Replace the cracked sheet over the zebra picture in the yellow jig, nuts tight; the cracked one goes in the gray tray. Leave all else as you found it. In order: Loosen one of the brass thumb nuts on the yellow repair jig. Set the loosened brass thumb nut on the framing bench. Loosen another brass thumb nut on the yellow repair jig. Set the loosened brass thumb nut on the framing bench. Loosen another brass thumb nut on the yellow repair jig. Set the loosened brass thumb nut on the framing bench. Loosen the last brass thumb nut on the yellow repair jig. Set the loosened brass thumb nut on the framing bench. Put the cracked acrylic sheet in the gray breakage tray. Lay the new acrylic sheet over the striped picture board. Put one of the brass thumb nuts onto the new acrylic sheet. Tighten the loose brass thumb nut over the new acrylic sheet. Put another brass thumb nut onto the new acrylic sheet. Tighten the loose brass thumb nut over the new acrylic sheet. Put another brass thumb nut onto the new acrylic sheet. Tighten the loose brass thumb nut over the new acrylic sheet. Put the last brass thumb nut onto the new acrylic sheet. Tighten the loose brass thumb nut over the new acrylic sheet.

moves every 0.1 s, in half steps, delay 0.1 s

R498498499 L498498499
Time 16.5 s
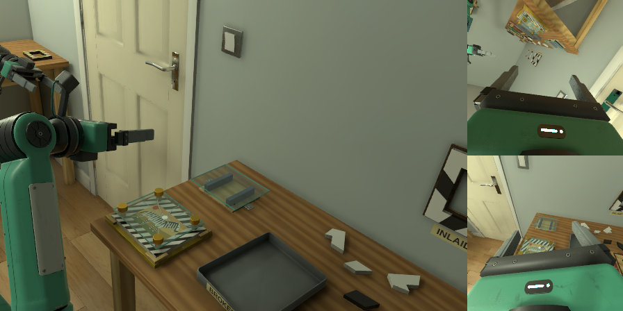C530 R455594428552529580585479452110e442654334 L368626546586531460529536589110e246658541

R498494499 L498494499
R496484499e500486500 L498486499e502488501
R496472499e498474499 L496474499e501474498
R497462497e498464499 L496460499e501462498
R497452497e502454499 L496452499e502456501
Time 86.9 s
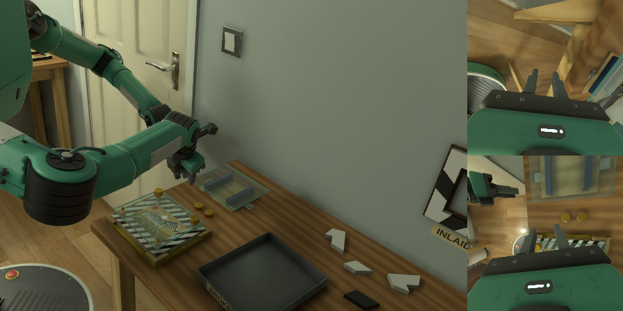C530 R479658490505590544571528435038e438596381 L473692539540587470569450448030e389624622

R472488496503592547500e497496491
R469494496499592545500
R470496495492594544500
R469500494486596541500
R470506492479596536500
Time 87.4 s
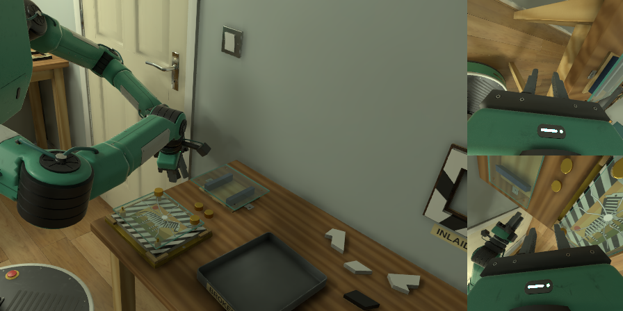C530 R471656489506591540481541411038e437595379 L473692539540587470569450448030e389624622

R471512489475596532500
R471516489472592526500
R472522488467588520500e518492554
R478524488470574515500e516494551
R485522493479552509500
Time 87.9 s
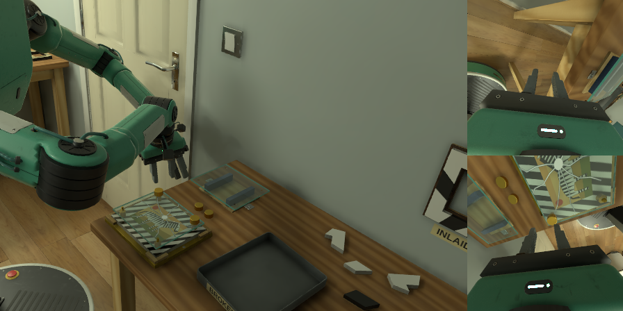C530 R464660487504599512410509457038e441593390 L473692539540587470569450448030e389624622

R489520494489530505500
R493524496494514503500
R497520497
R499510499500502500500
hold
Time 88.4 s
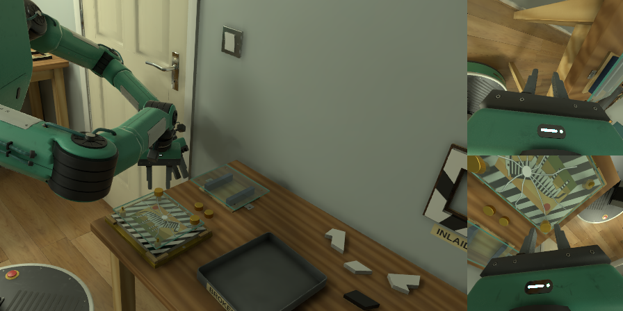C530 R461667486501600500402501482038e442595396 L473692539540587470569450448030e389624622

R499498499500500500500
hold
hold
R497506497
R497514497
R497518497
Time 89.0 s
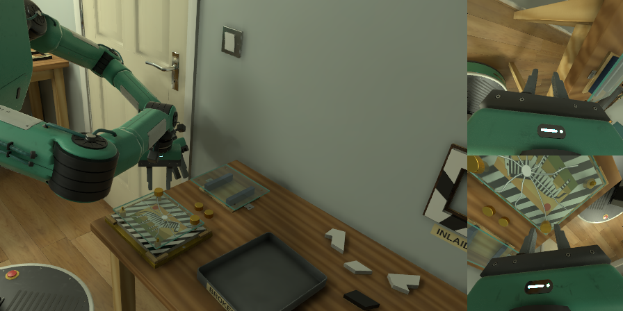C530 R461667486500600500401500483038e442595396 L473692539540587470569450448030e389624622

R499516499
R497508500
hold
hold
hold
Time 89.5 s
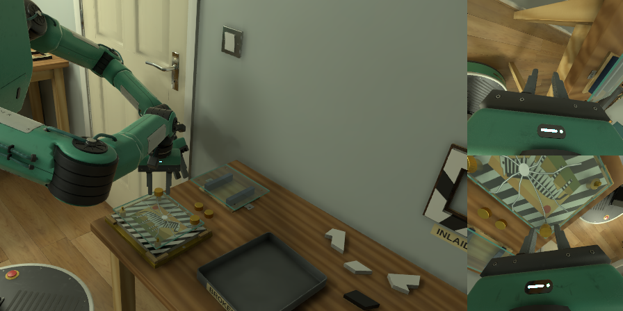C530 R461671486500600500401500483038e442597396 L473692539540587470569450448030e389624622

R499498499500452500462
R499498499500402500500
R497498497500386500500
R497498497500386500500
R497498497500386500500e506478506
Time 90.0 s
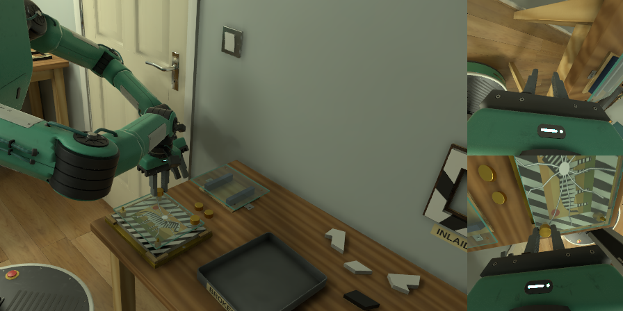C530 R461671486500600500434500424024e443595396 L473692539540587470569450448030e389624622

R497498497500384500500
R497498497499386499500
R497498497499386499500
R497498497500384500500
R497498497500384500500
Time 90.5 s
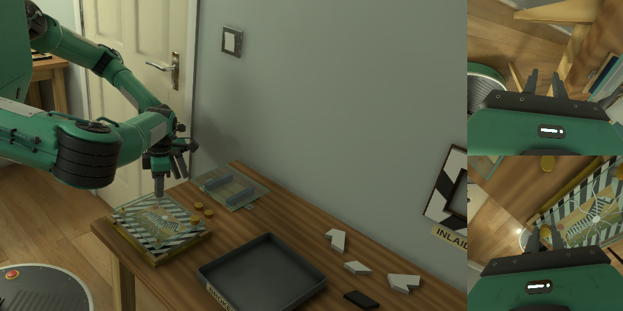C530 R461671486501600500537500407024e444590397 L473692539540587470569450448030e389624622

R497498497500386500500e504480507
R497498497500386500500
R499498499500384500500
R499498499500384500500
R500498497499386499500
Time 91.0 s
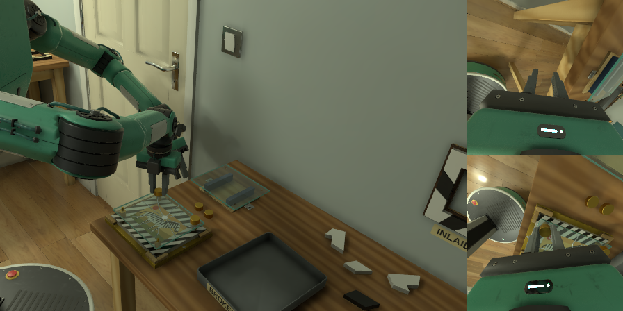C530 R461671486500600500599500490024e444586398 L473692539540587470569450448030e389624622

R500498497499386499500
R500498497500384500500
R500498497500384500500
R500498497500386500500e503486509
R499498499499386499500
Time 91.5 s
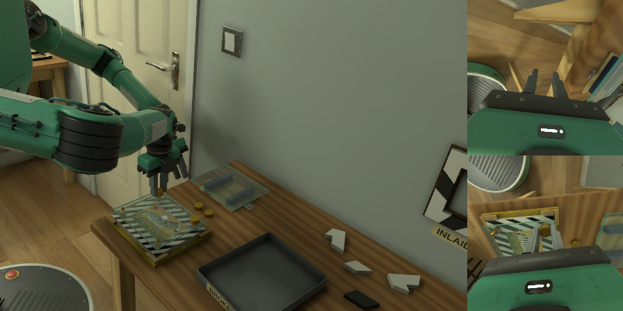C530 R461671486500600500555500583024e445584399 L473692539540587470569450448030e389624622

R499498499499386499500
R499498499500384500500
R499498499500384500500
R499498499500386500500
R499498501500386500500
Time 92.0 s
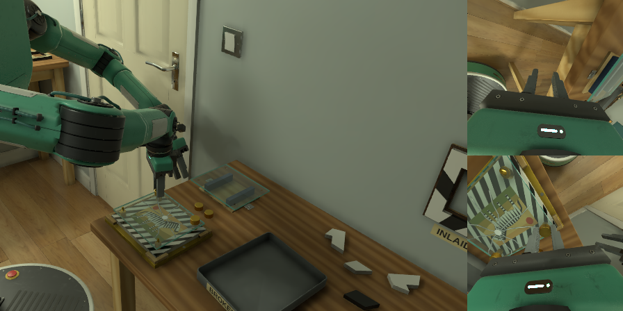C530 R461671485500600500452500588024e445581400 L473692539540587470569450448030e389624622

R499498501500392500500
R497498500500434500500e501490504
R497498500501476499500
hold
hold
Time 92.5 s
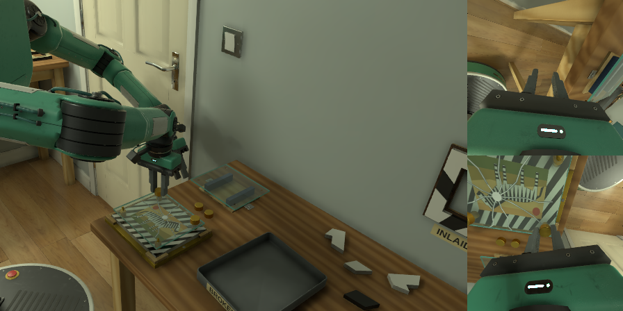C530 R461671486500600500409500542024e445579401 L473692539540587470569450448030e389624622

R499498499500550500512
R500498497500600500500
R500498497500616500500
R500498497501618499500
R500498497501618499500
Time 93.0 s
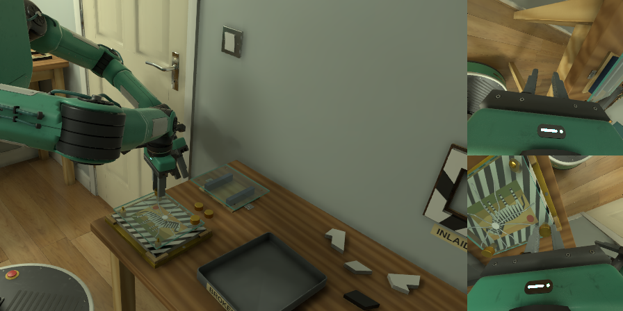C530 R461671486500600500458500591024e445580401 L473692539540587470569450448030e389624622

R500498497500618500500
R499498496500618500500
R497498497501616499500
R496498498501616499500
R496498498501616501500e499510499
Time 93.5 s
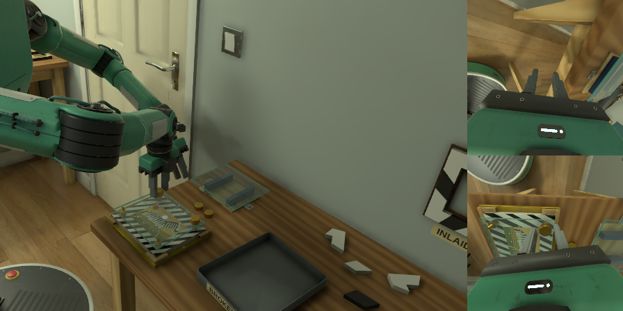C530 R462671485501600500563500578036e445583399 L473692539540587470569450448030e389624622

R499498499501618501500
R499498499500618500500
R499500499500616500500
R499498499500616500500
R496498498500618500500
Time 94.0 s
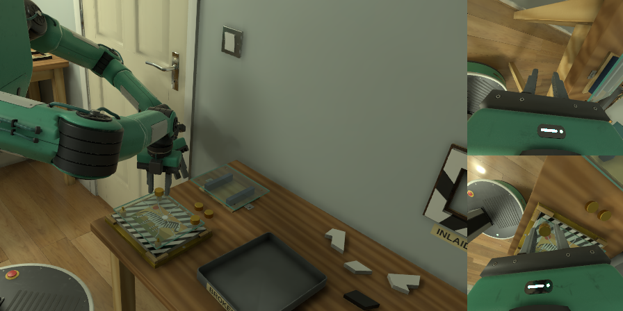C530 R462671486500600500598500479036e444586398 L473692539540587470569450448030e389624622

R496498498501618499500e499508499
R499498499501616499500
R499498499500616500500
R499500499500618500500
R499500499500616500500
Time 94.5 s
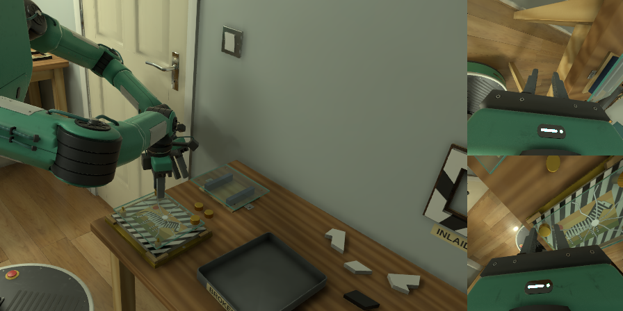C530 R461671486500600500524500403036e444589397 L473692539540587470569450448030e389624622

R499498499500616500500
R496498498500618500500
R496498498500616500500e497514500
R499498499500608500500
R499498499500568500500
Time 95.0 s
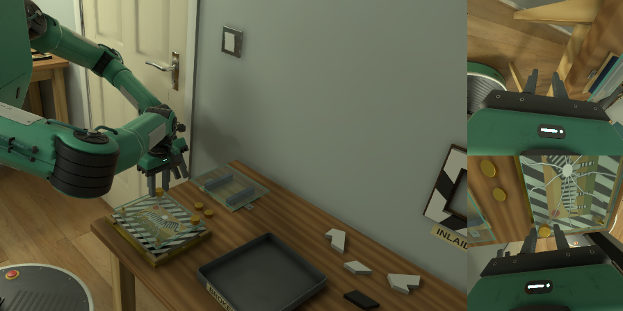C530 R461670486501600500424500435036e443594396 L473692539540587470569450448030e389624622

R499500499500524500500
R499498499
hold
R497498500500492500464
R499498499500450500500
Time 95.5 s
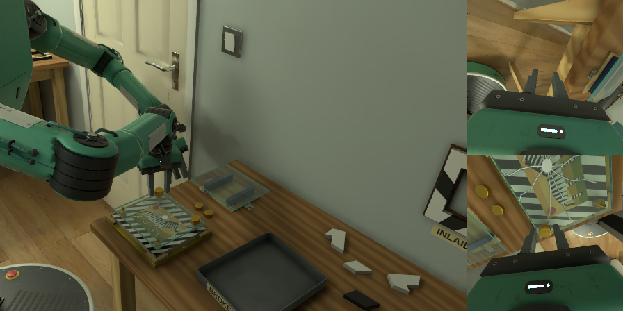C530 R461671486500600500413500451034e442595396 L473692539540587470569450448030e389624622

R500498497500406500500
R500498497500388500500
R500496497500384500500e506478506
R500496497500382500500
R500496497500382500500
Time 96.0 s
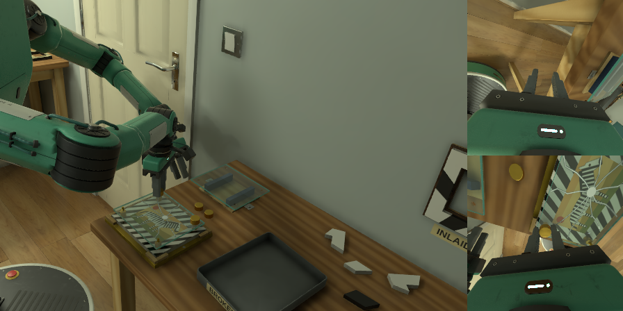C530 R462671486500600500486500401024e443591397 L473692539540587470569450448030e389624622

R499496499500384500500
R499496499500384500500
R499496499501382499500e504480507
R499496499501382499500
R497496497500382500500
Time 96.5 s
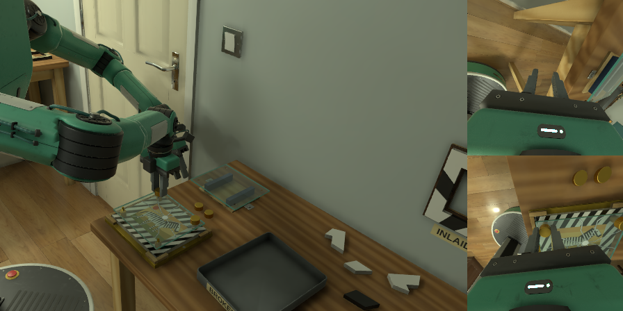C530 R462671486500600500582500443024e444587398 L473692539540587470569450448030e389624622

R499496496499382499500
R497496497499384499500
R499496499499384499500
R499496499500382500500
R499496499500382500500
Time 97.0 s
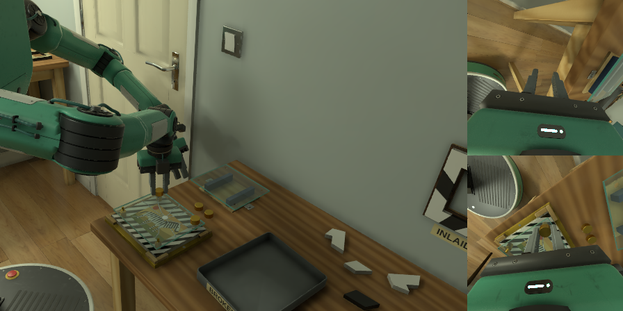C530 R461671486500600500587500549024e445584399 L473692539540587470569450448030e389624622

R499496499500384500500e501486501
R499496499500384500500
R499496499500384500500
R499496499501382499500
R499496499501382499500
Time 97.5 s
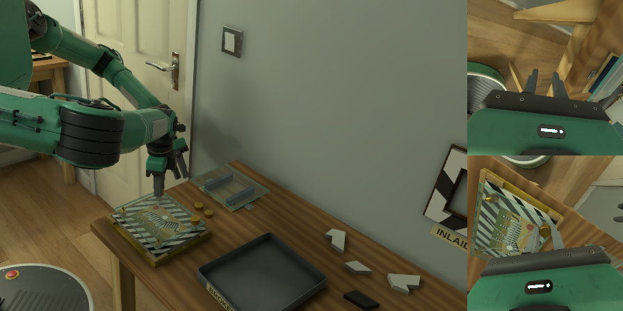C530 R461671486500600500495500600024e445582400 L473692539540587470569450448030e389624622

R499496499499382499500e501486504
R499496499499384499500
R499496499500390500500
R499496499500432500500
R499496499500476500500
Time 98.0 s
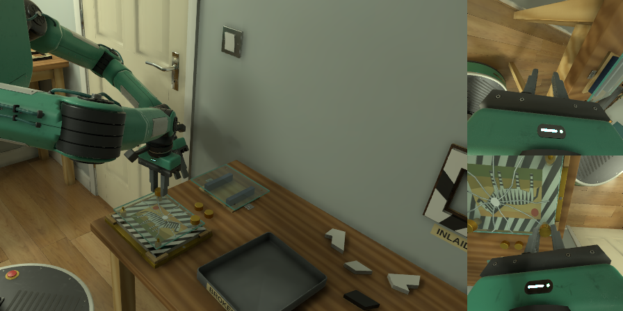C530 R461671486500600500411500546024e445580401 L473692539540587470569450448030e389624622

hold
hold
R499496499501550499512
R499496499501600499500
R497498497500616500500
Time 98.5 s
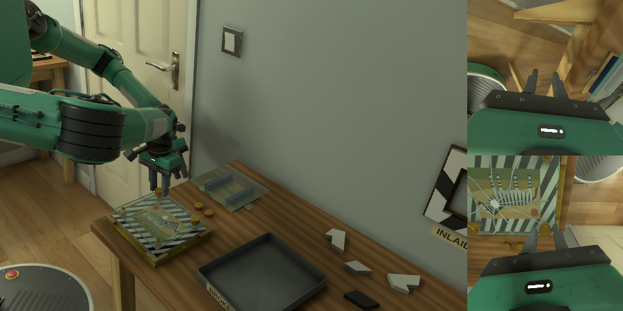C530 R462670486501600500423500564036e445580400 L473692539540587470569450448030e389624622

R497500497500616500500e500508503
R499498499500618500500
R499498499501618501500
R497498497503618500500
R497498497500618500500e500504500
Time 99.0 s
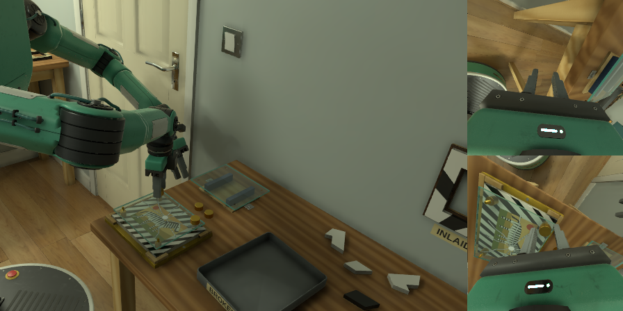C530 R462670485500600500523500597036e445582400 L473692539540587470569450448030e389624622

R496498498500616500500
R497498500500616500500
R499498499500618500500
R499500499501618499500
R499500499501616499500
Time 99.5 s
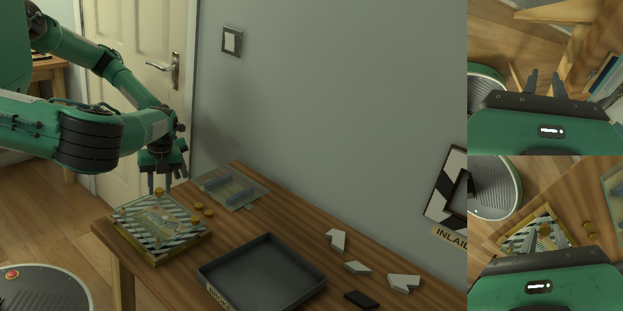C530 R462670486500600500598500522036e445584399 L473692539540587470569450448030e389624622

R499498499500616500500
R499498499500618500500
R497498497500618500500
R497498497500616500500
R499498499501616499500e499510501
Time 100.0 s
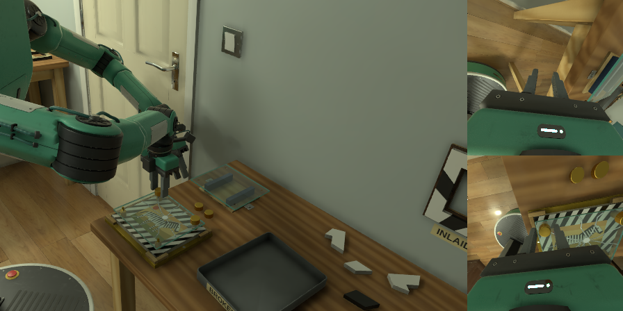C530 R462670485500600500563500423036e444588398 L473692539540587470569450448030e389624622

R499498499501618499500
R497498500500618500500
R497500500500616500500
R499498499500616500500
R497498497500616500500
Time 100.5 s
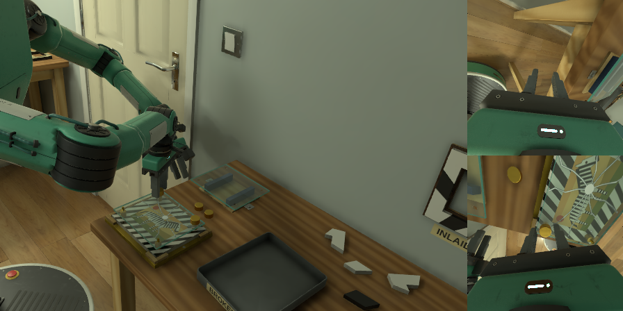C530 R462670486501600500459500409036e443591397 L473692539540587470569450448030e389624622

R497498497500610500500e499510501
R499498499500568500500
hold
hold
R496500498501500499500
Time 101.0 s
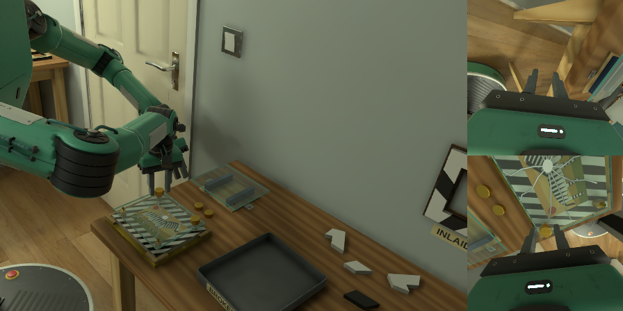C530 R462670486500600500413500451036e443594397 L473692539540587470569450448030e389624622

hold
R499498499500500500500
hold
R499498499500492500464
R497498497500450500500
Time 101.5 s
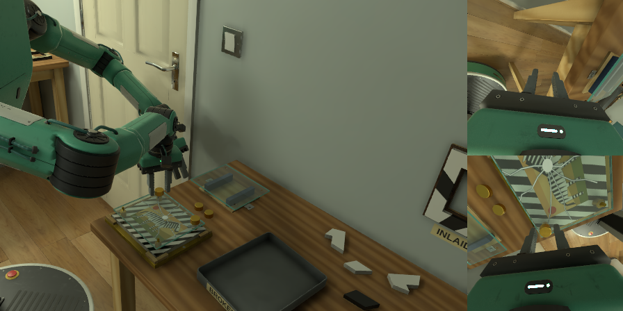C530 R462670486500600500413500451036e443594397 L473692539540587470569450448030e389624622

R497498497500406500500
R499498496500388500500
R499498496500384500500
R497498497499382499500
R497498497499382499500
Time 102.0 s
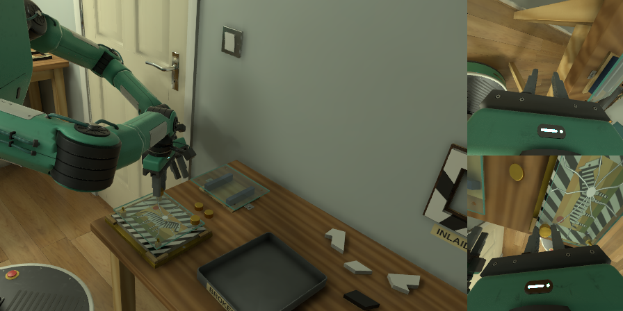C530 R462670486500600500486500401024e443591397 L473692539540587470569450448030e389624622

R499498496500382500500e504482507
R499498496500384500500
R500498497500384500500
R500498497500384500500
R500498497500382500500
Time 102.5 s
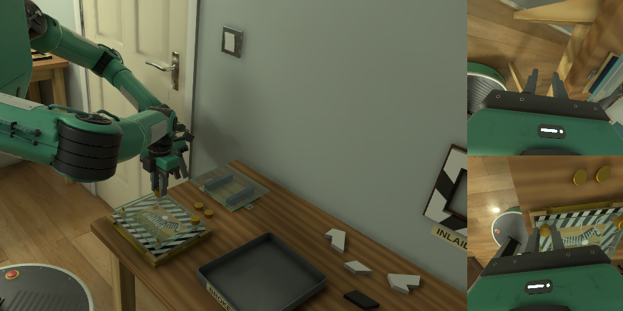C530 R461670486500600500582500443024e444587398 L473692539540587470569450448030e389624622

R500498497500382500500
R500498497500384500500e503484506
R500498497500384500500
R500496497500382500500
R500496497500382500500
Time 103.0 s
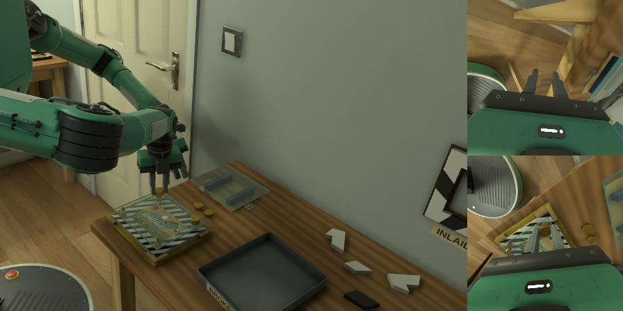C530 R461670486500600500587500549024e445584399 L473692539540587470569450448030e389624622

R500496497499384499500
R500496497500384497500
R500496497500382500500
R500496497500382500500e501488504
R499496499500384500500
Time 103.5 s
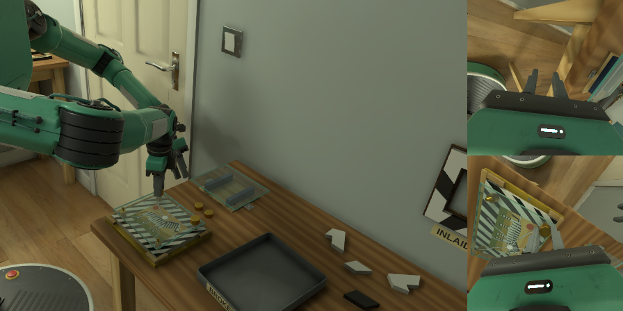C530 R461670485500600500495500600024e445582399 L473692539540587470569450448030e389624622

R499496499500384497500
R499496499500382497500
R499496499500390500500
R499496499500432500500
R499496499500476500500
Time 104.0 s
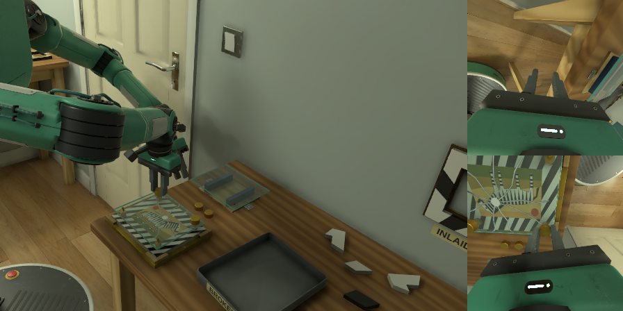C530 R461670485500600500411500546024e445580400 L473692539540587470569450448030e389624622

hold
hold
R499498499500550500512
R499498499500600500500e500500500
R497498497500616500500
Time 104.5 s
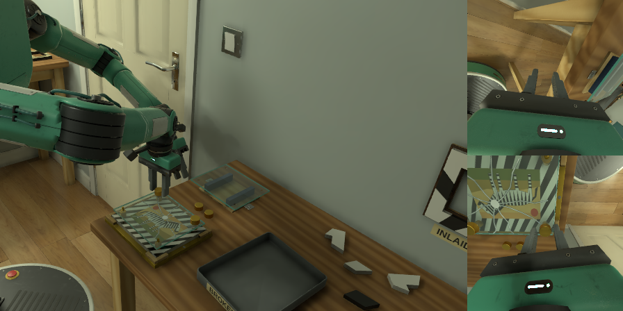C530 R462670486500600500424500564036e445580400 L473692539540587470569450448030e389624622

R497498497500616500500
R497498497500616500500
R499498499500616500500
R499498499501618499500
R499498499501618499500
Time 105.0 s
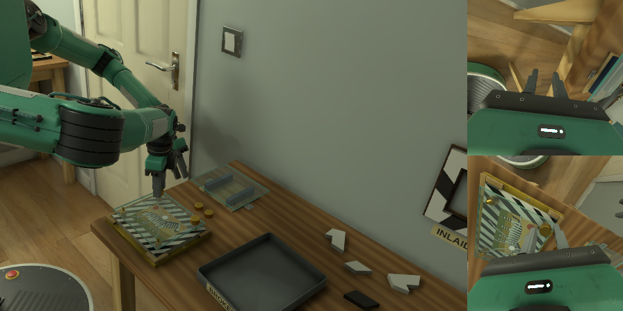C530 R462670485500600500523500597036e445581400 L473692539540587470569450448030e389624622

R497498497500616500500
R499500499500616500500e500506503
R499500499501618499500
R499498499501618499500
R497498497501618501500
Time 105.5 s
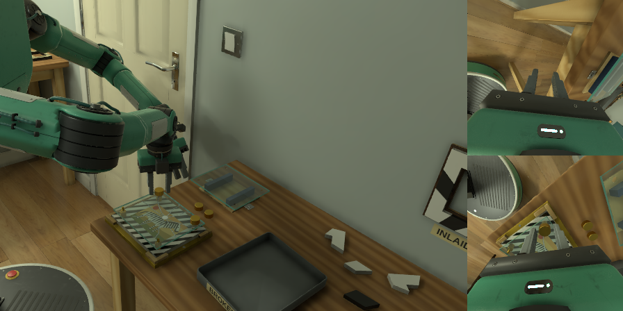C530 R462670485501600500597499522036e445583399 L473692539540587470569450448030e389624622

R499498499501616501500
R499498499500618500500
R497498500500616500500
R497498497500616500500e499510499
R497498497500616500500
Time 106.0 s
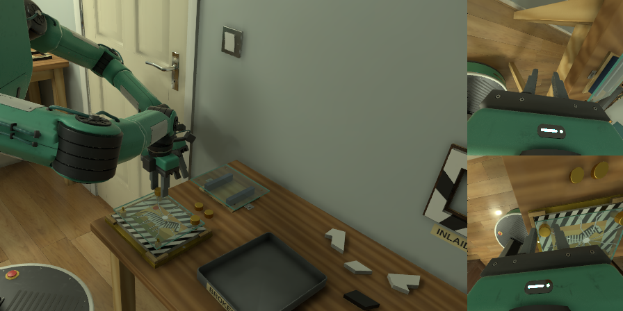C530 R462670486500600500564500423036e444587398 L473692539540587470569450448030e389624622

R499498499500618500500
R497498500500618500500
R499498499499616499500
R499498499499616499500
R497500500501616499500e497516500
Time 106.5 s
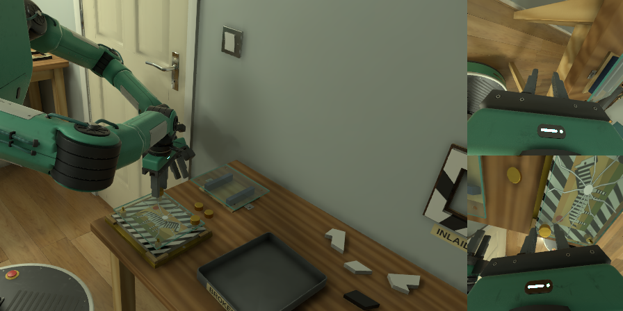C530 R462670485500600500459500409036e443591397 L473692539540587470569450448030e389624622

R496500498501610499500
R497498497500568500500
R499498499500524500500
hold
hold
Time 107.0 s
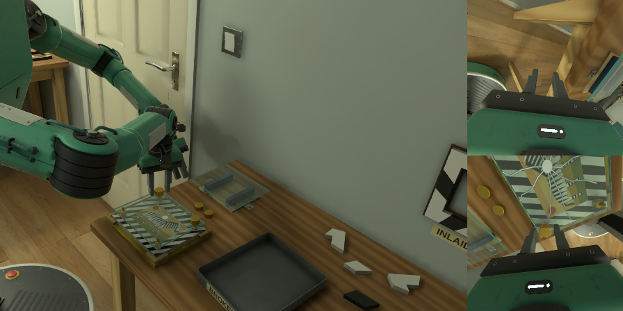C530 R462670486501600500413501452036e443594396 L473692539540587470569450448030e389624622

R499498499500450500464
R500498497500400500500
R500498497500384500500
R500498497500384500500e506476506
R499498496500382500500
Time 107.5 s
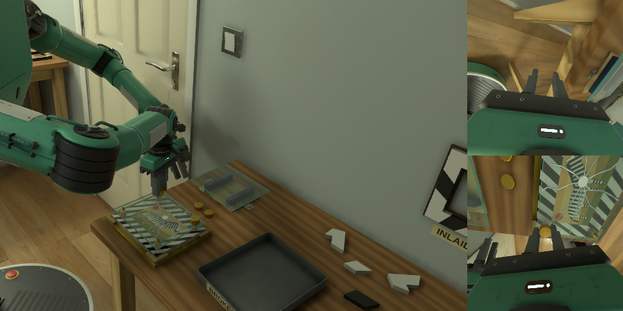C530 R462670486500600500464500407024e443592397 L473692539540587470569450448030e389624622

R499498496499382499500
R499498496499384499500
R499498496500384500500
R499498496499384499500
R499498496499382499500
